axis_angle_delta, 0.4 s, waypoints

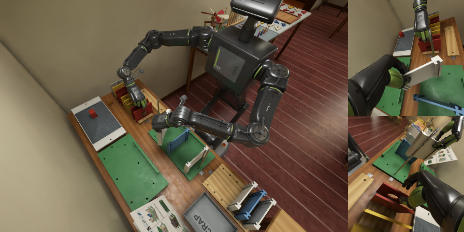R 505 -269 149, -1 2 -100, 0 100 2, 28, tips 15 25 124, 24 68 126, 7 68 125, -10 41 65, -21 39 59. L 537 -8 245, -12 -7 -99, -56 83 1, 1, tips 15 -37 124, 23 -53 126, 6 -54 125, -10 -43 56, -22 -42 51. Base. Camera 779 336 939, -39 -42 -82, -76 64 4

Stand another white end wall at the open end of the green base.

right position: 0.0 0.0 0.0; gripper: 2.8; thumb: 0.0 0.0 0.0; middle: 0.0 0.1 0.0; ring: 0.0 0.0 0.0; little: 0.0 0.1 -0.1
left position: -2.8 -6.9 -6.8; rotation: -0.01 0.00 -1.00 24.6; gripper: 0.1; thumb: 0.2 -1.3 -0.4; index: -0.2 0.8 -0.3; middle: 0.0 0.6 -0.3; ring: 0.0 0.0 0.0; little: 0.1 0.1 0.0
base: 0.0 0.0 0.0
